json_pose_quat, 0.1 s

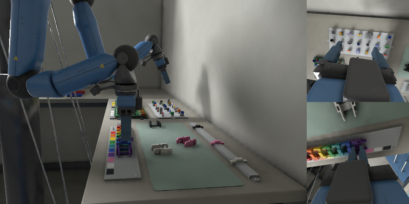R 317 -255 62, 0 0 -100, 10 -99 0, 12. L 492 391 182, 39 16 -91, 3 -99 -16, 94. Base. Camera 368 -916 278, 4 98 -17, 100 -4 2
{"right": {"position": [0.317, -0.255, 0.062], "rotation": [0.001, -0.999, -0.053, -0.001], "gripper": 0.012}, "left": {"position": [0.492, 0.391, 0.182], "rotation": [0.084, -0.977, 0.000, -0.198], "gripper": 0.094}, "base": [0.000, 0.000, 0.000]}

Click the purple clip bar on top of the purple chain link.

{"right": {"position": [0.311, -0.260, 0.053], "rotation": [-0.001, -0.999, -0.053, -0.001], "gripper": 0.000}}
